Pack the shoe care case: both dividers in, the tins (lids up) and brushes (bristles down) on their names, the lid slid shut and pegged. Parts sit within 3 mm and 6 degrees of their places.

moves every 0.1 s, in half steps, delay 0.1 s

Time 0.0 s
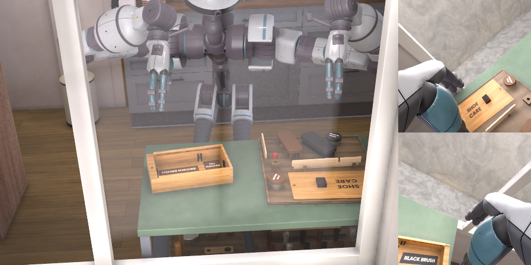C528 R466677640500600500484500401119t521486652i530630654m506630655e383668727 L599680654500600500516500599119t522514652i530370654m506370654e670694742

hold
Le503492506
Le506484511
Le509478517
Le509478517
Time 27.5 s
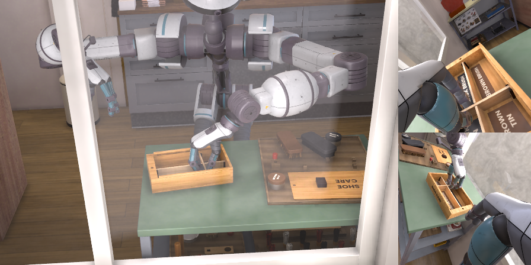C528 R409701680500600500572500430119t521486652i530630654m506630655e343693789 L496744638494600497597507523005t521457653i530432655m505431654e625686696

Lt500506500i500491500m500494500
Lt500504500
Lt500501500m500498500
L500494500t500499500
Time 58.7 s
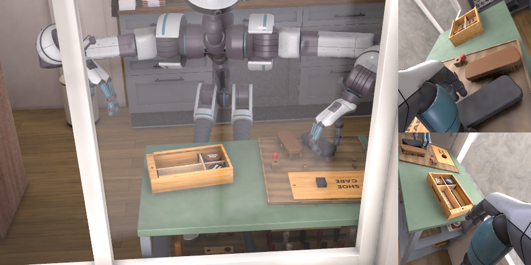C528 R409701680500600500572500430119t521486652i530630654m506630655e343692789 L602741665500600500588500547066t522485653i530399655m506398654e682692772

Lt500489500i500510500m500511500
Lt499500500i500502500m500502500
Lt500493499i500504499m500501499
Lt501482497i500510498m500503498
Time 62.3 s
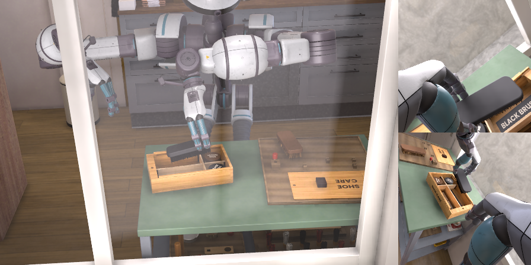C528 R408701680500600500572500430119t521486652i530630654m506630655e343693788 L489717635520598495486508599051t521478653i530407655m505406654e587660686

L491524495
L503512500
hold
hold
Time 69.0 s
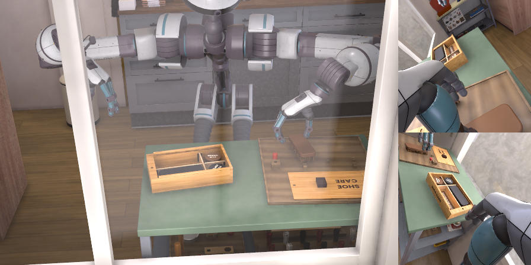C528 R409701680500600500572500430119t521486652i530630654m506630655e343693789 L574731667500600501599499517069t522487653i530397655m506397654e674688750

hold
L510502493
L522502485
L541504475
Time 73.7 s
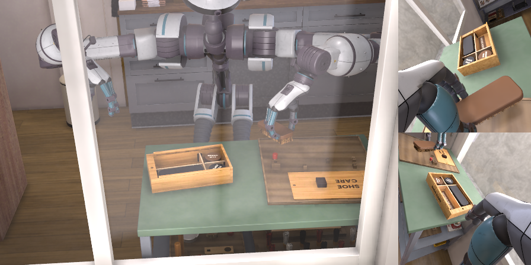C528 R409701680500600500572500430119t521486652i530630654m506630655e343693789 L558720656507600500582494557051t521477653i530406655m506405654e665679735

L404496493499460496500
L405496495497460494500
L405496495497460494500
L405494495497458494500e415456421
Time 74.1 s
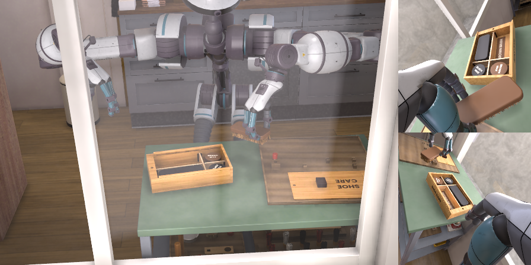C528 R409701680500600500572500430119t521486652i530630654m506630655e343693788 L541719655511599502565491576051t521477653i530406655m506405654e656673723

L404494493500458494500e404450421
L404494493500460494500e395452424
L404496493497460494500e388454429
L405496495497460494500e383458434
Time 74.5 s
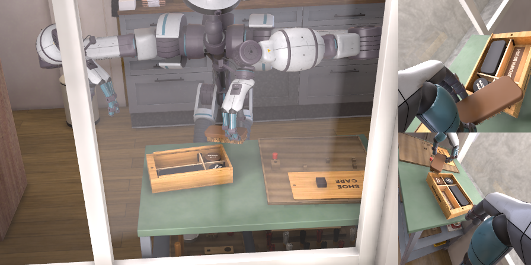C528 R409701680500600500572500430119t521486652i530630654m506630655e343693788 L519718654514599506536489593051t521477653i530406655m506405654e631662704

L407494493497458494500e377460440
L407494493498458493500e372464446
L405494495498460493500e365466453
L405496495500460494500e365470462
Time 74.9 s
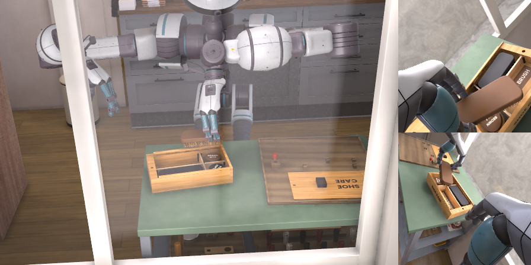C528 R409701680500600500572500430119t521486652i530630654m506630655e343693788 L500717653516598509507490599051t521477653i530406655m506405654e605654693

L414504495499464496500e375484468
L426512496499468496500e392492477
L455524498499480496500
L480528498
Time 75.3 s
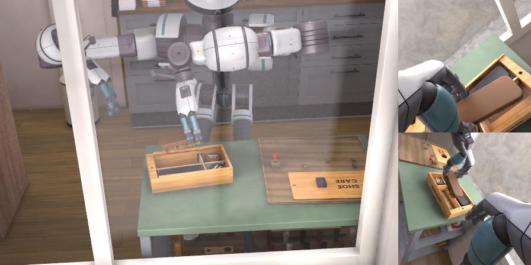C528 R408701680500600500571500430119t521486652i530630654m506630655e343693789 L485718652517598512484490598051t521477653i530406655m506405654e586652688

L499520499
L503506500499500501500
hold
hold
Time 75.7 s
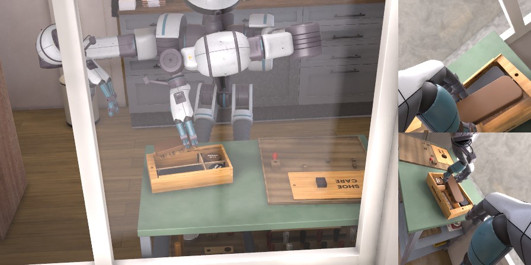C528 R409701680500600500572500430119t521486652i530630654m506630655e343693789 L483722652518598512480491598051t521477653i530406655m506405654e582653687

hold
hold
L500510500
L497520500501500499500
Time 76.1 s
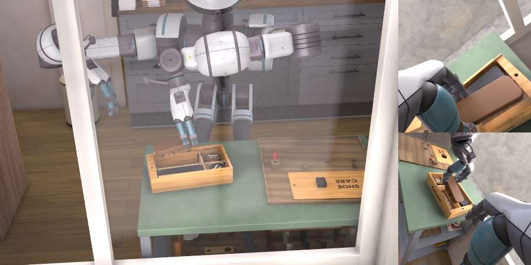C528 R409701680500600500572500430119t521486652i530630654m506630655e343693789 L482722652518598512480491598051t521477653i530406655m506405654e582654687

L497536500
L497544500e493518493
L500548500499500499500e497516494
L500540500e494516494
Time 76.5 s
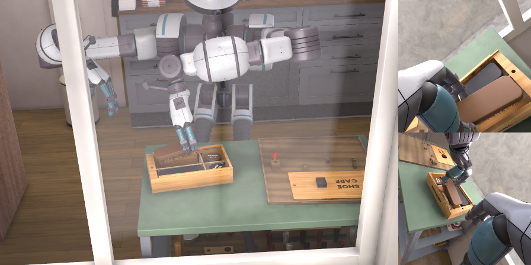C528 R409701680500600500572500430119t521486652i530630654m506630655e343693789 L482729652519597513480491598051t521477653i530406655m506405654e581657686

L499530501e496512496
L499520501
L500510500
Lt503474495
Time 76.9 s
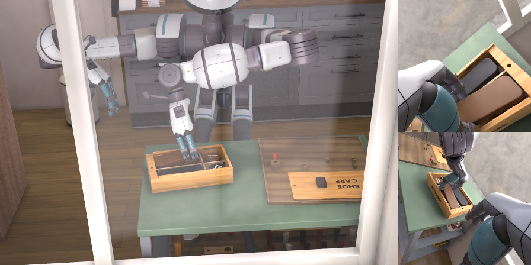C528 R409701680500600500572500430119t521486652i530630654m506630655e343693789 L482735652519597512480492598051t521477653i530406655m506405654e580659685

hold
hold
L500500500
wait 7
L500500500500500500500t502482497i500512498m500506499
Lt501495500i500504500m500502500
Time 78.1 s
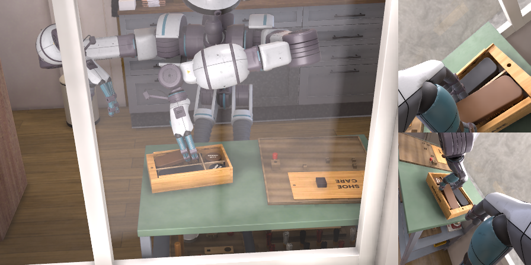C528 R409701680500600500572500430119t521486652i530630654m506630655e343693789 L482735652519597513480491598051t522477653i530406655m505405654e580659685

Lt500501500i500499500m500499500
hold
Li500499500m500499500
Lt500500499i500499500m500499500
Lt500502500i500497500m500497500
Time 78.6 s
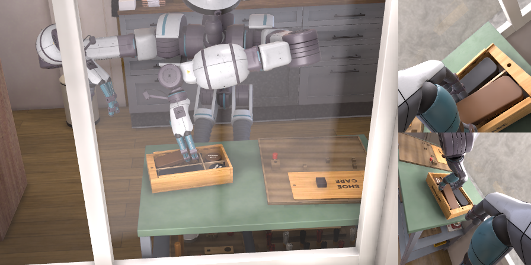C528 R409701680500600500572500430119t521486652i530630654m506630655e343693789 L482735652519597512480491598055t522479653i530404655m505404654e580659685

Lt500503500m500497500
Li500499500m500498500
L500494500m500501500
L500488500
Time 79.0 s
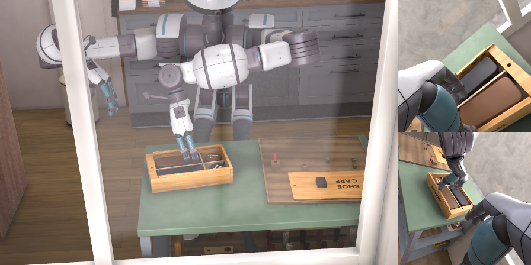C528 R409701680500600500572500430119t521486652i530630654m506630655e343693789 L482734652519597512480491598060t522482653i530402655m505401654e580659685

L500476500
L500468500
L500470500
L499480501
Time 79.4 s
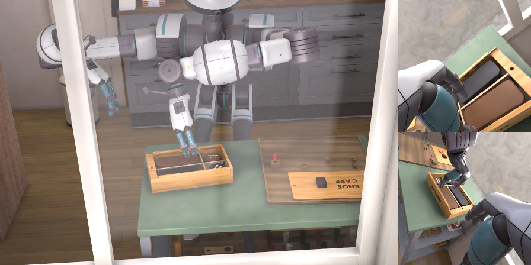C528 R409701680500600500572500430119t521486652i530630654m506630655e343693789 L482729652519597512480491598059t522482653i530402655m505402654e581657686

L500490500
hold
hold
L500500500500502500500t500499500i500501500
L508500497500504500500t500496500i500504500m500503500
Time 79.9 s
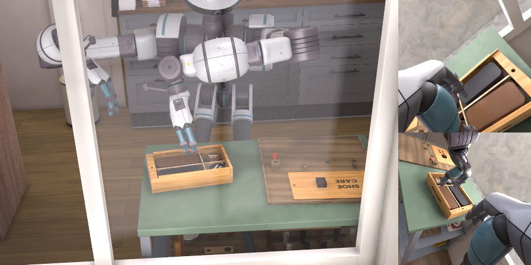C528 R409701680500600500572500430119t521486652i530630654m506630655e343693789 L482728652519597512480491598059t522482653i530402655m505402654e581656686

L520500494501510501500t500495500i500505500m500505500
L541500487501518504500t500495500i500505500e558498512
L559498482501528504500t499496500i500505500m500505500
L575496477500534506500t499496500
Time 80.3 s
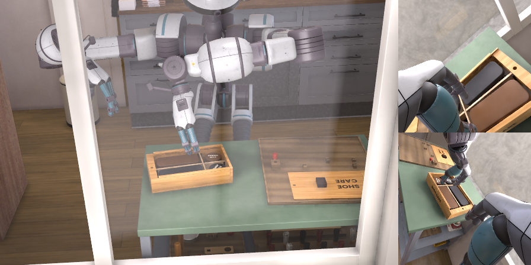C528 R408701680500600500572500430119t521486652i530630654m506630655e343693789 L486728651519597512488491599051t522478653i530407655m505407654e587656687

L582498476502538507500t500498500i500503500m500501500
L584500476503538506500t501490498i500507498m500503499e618524536
L583500474503538506500t500501500i500500499m501500500e611524540
L583498474502538507500t500501500i500498500e608526546
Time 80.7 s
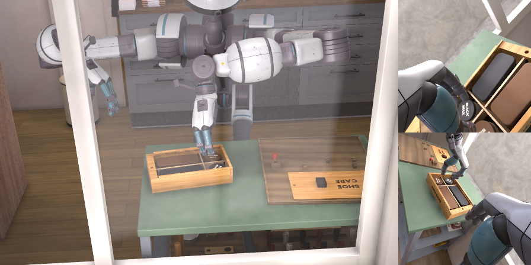C528 R409701680500600500572500430119t521486652i530630654m506630655e343693789 L504727645518598508517489598038t522471652i530414654m505411654e614661694

L583498474502540507500m500499501e601532548
L584498473503540506500e594532549
L584498473503538506500e587532551
R499500504500504500500 L584500473502538507500e579532551
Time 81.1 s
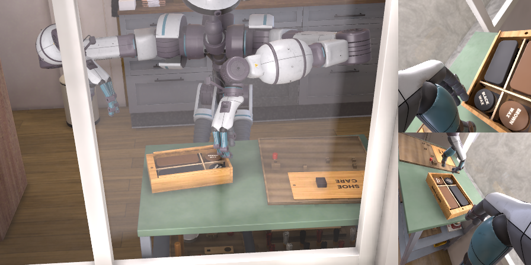C528 R409701680500600500572500430119t521486652i530630654m506630655e343693789 L518727640516599505541489591043t521474653i530410654m506410655e630666702

R497502511500508500500 L583500474502538507500
R496498524500514500500 L583496474502540507500
R495500534500520500500 L583498474501540504500
R492500543500526500500 L583500474501540504500
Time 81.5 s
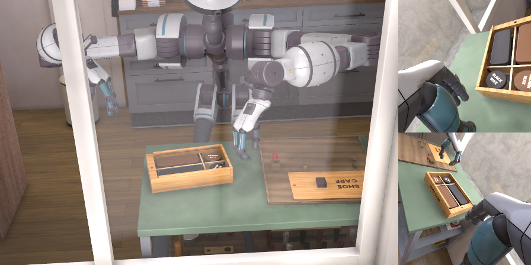C528 R408701684500600500566500425119t521486652i530630654m506630655e342692794 L537727634512599502567491573043t521474653i530410654m506410655e647675714

R492500548500530500500 L583498474503538506500e536524532
R491500547500528500500 L584498473503538506500e529520525
R492498540500524500500 L584498473501540504500e522518518
R495502528501518501500 L583502474501540504500e513520510
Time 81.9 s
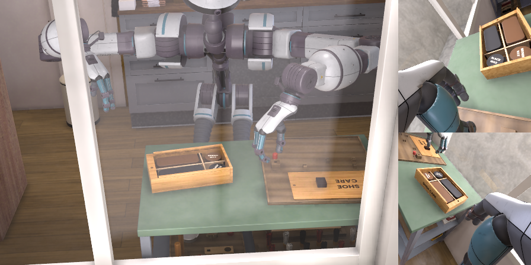C528 R407701693500600499550500413119t521486652i530630654m506630655e341690807 L554726628508600500585493552043t521474653i530410654m506410655e654679719

R496502516503512500500 L583500472503540506500
R500500506 L581498470503540506500
L583500472501540504500
L583500474503538503500e488510486
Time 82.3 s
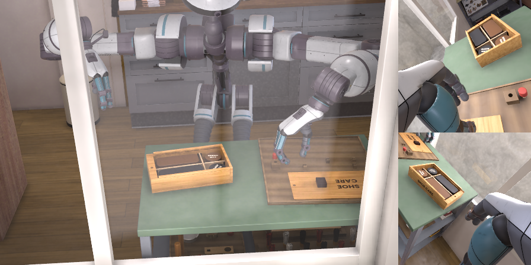C528 R406701696500600500544500410119t521486652i530630654m506630655e340691808 L571726623503600500597497526043t521474653i530410654m506410655e655684720

L580506474503538503500e483508481
L566528478501532501500e483510481
L551552482501524501500
L528554488501514499500
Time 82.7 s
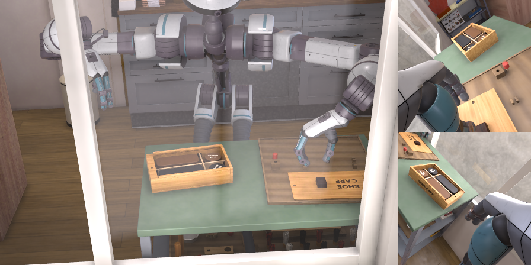C528 R406701696500600501544501410119t521486652i530630654m506630655e340690809 L585729618500600500600500502043t521474653i530410654m506410655e652687717

L510540496
L500518500
hold
L499500501500500500500
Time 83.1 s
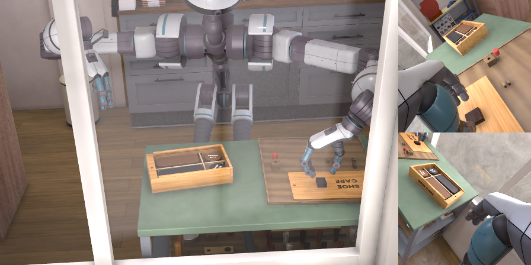C528 R406701696500600501544501410119t521486652i530630654m506630655e340690809 L588736617500600500600500497043t521474653i530410654m506410655e651689716

hold
Li500499500
Lt519491501i501486501m500494502
Lt549470492i503460496m500473504
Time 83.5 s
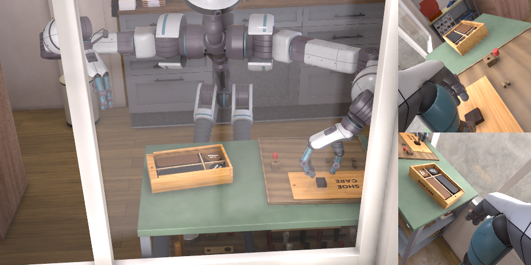C528 R406701696500600501544501410119t521486652i530630654m506630655e340690809 L588736617500600500600500497044t522474653i530410654m506410655e651689716

Lt563445473i505436483m500432494
Lt545428453i506433468m501416474
Lt503425445i505454470m501435469
Lt484450463i503480482
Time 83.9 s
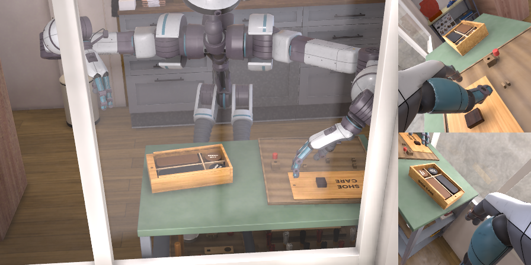C528 R406701696500600501544501410119t521486652i530630654m506630655e340690809 L588736617500600500600500497057t589422629i535345639m506343651e651689716

Lt486479485i501495495m500496496
Lt493499502i501505505m500511509
Lt495510513i502514514m500562527
Lt487518519i502530523m501617500
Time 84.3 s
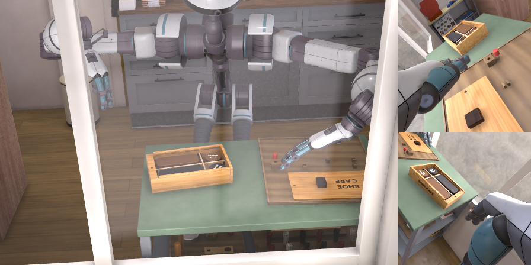C528 R406701696500600501544501410119t521486652i530630654m506630655e340690809 L588736617500600500600500497030t576376595i538328625m506323637e651689716

Lt476524519i503526518m501616448
Lt473517512m501569429
Lt483511504i500512506m500518453
Lt494503499
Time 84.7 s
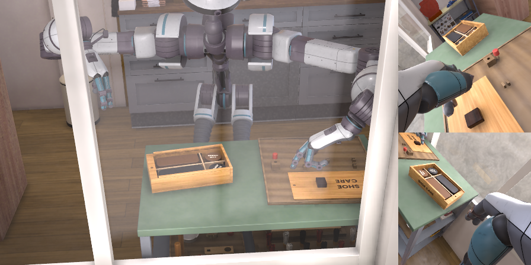C528 R406701696500600501544501410119t521486652i530630654m506630655e340690809 L588736617500600500600500497000t548399617i541357646m508451592e651689716

Lt499504501m500500492
L499500501m500499494
L490500504t500503501
L478498512t499501500
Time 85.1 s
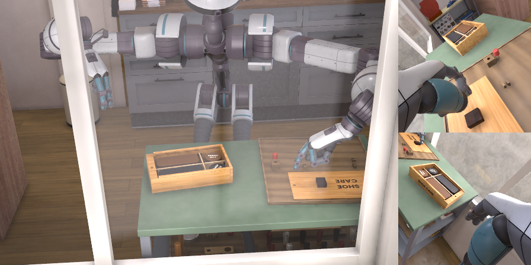C528 R406701696500600501544501410119t521486652i530630654m506630655e340690809 L588736617500600500600500497000t545403617i540364650m507450581e651689716

L455496523500498500500
L434494537e510492513
L416494547500496503500e512490514
L406492551500496503500
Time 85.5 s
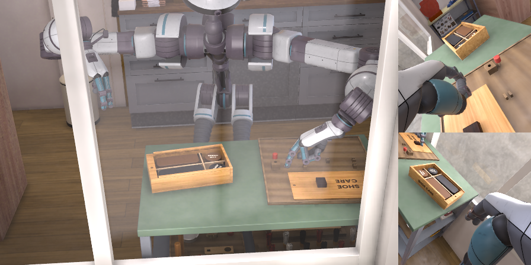C528 R406701696500600501544501410119t521486652i530630654m506630655e340690809 L577735623500600500600500498000t544404617i540364650m507450580e653688718

L405494553500496503500
L403494551500496503500e500496500
L403494554501496504500e497492497
L403492554501496504500e494490494
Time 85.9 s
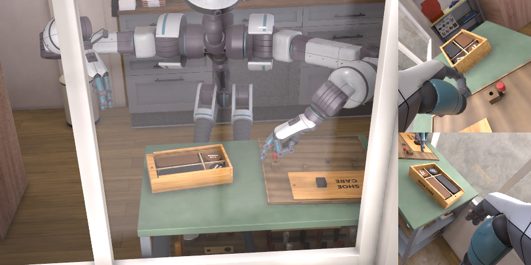C528 R406701696500600501544501410119t521486652i530630654m506630655e340690809 L558734634499600500600501502000t544404617i540364650m507450580e653687718

L402492553500496503500
L402494553500496503500
L402494553500496503500e480490481
L408498550500496503500e478490479
